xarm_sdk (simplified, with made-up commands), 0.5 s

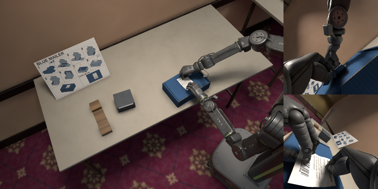R 636 45 853, 20 20 -96, 69 67 28, 0, tips 11 43 101, 18 40 105, 3 41 103, -10 43 102, -23 44 92. L 559 66 865, 73 -22 -64, -62 18 -76, 0, tips 13 -34 104, 17 -45 105, 3 -45 105, -10 -40 102, -23 -42 91. Base. Camera 201 770 2112, 39 -32 -87, -74 -67 -9
right.set_servo_cartesian([636.5, 44.5, 853.1, 163.5, -0.1, 134.2])
right.set_gripper_position(0)
right.move_thumb(11.1, 42.8, 101.4)
right.move_index(17.7, 39.6, 104.6)
right.move_middle(2.9, 40.7, 103.4)
right.move_ring(-10.0, 42.6, 102.0)
right.move_little(-23.3, 44.1, 91.5)
left.set_servo_cartesian([558.6, 65.6, 864.7, -130.1, 0.1, -106.5])
left.set_gripper_position(0)
left.move_thumb(13.1, -34.2, 104.5)
left.move_index(17.2, -44.9, 104.9)
left.move_middle(3.0, -44.8, 104.8)
left.move_ring(-9.9, -40.0, 102.0)
left.move_little(-23.4, -42.1, 91.3)
base.move(0.0, 0.0, 0.0)

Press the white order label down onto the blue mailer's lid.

right.set_servo_cartesian([636.0, 43.1, 846.3, 163.9, -0.2, 134.2])
right.move_thumb(11.7, 36.5, 102.5)
right.move_index(19.3, 41.5, 105.6)
right.move_middle(3.0, 41.6, 105.5)
right.move_little(-23.2, 44.7, 91.5)
left.set_servo_cartesian([559.3, 65.9, 864.3, -130.2, 0.1, -106.5])
left.set_gripper_position(118)
left.move_thumb(13.2, -25.7, 104.5)
left.move_index(17.2, -51.9, 104.9)
left.move_middle(3.0, -52.6, 104.8)
left.move_ring(-9.9, -48.7, 102.0)
left.move_little(-23.3, -50.6, 91.3)
